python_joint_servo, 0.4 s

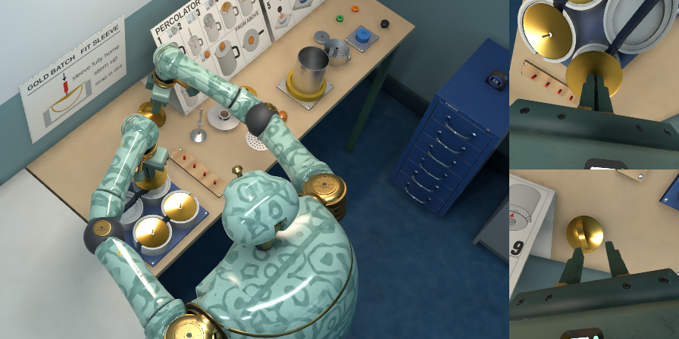R joints 85 26 -49 58 100 -122 30, 681 -274 916, 15 6 -99, -54 84 -3, 36. L joints 101 -5 -86 62 126 -107 34, 534 -93 913, -6 -11 -99, 92 39 -10, 2. Torso joints 237. Base. Camera -170 637 2559, 26 -48 -84, -76 -64 13
right.servo_j([1.490, 0.460, -0.856, 1.006, 1.748, -2.127, 0.521])
right.gripper.move(0.036)
left.servo_j([1.754, -0.093, -1.499, 1.075, 2.198, -1.868, 0.594])
left.gripper.move(0.002)
torso.move(0.237)
base.move(0.000, 0.000, 0.000)

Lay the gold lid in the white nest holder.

right.servo_j([1.534, 0.393, -0.916, 0.866, 1.595, -2.103, 0.443])
left.servo_j([1.766, -0.201, -1.553, 0.970, 2.166, -1.924, 0.573])
left.gripper.move(0.000)
